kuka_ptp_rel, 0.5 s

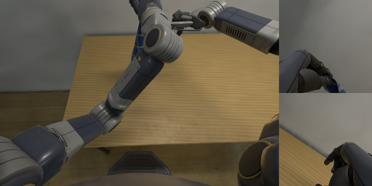R joints 38 92 -100 71 76 -33 38, 690 -167 1042, 17 20 -96, 97 14 20, 29, tips 15 16 124, 15 78 125, 6 43 75, -10 41 66, -22 39 60. L joints -31 46 -20 97 -55 -80 43, 573 -22 1233, 78 13 -61, -59 -17 -79, 0, tips 15 -44 125, 22 -54 127, 4 -48 126, -12 -47 122, -28 -49 109. Torso joints 634. Base. Head 0 60. Camera 101 -2 1478, 49 0 -87, 0 -100 0

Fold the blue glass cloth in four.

R: GRIP(29.1)
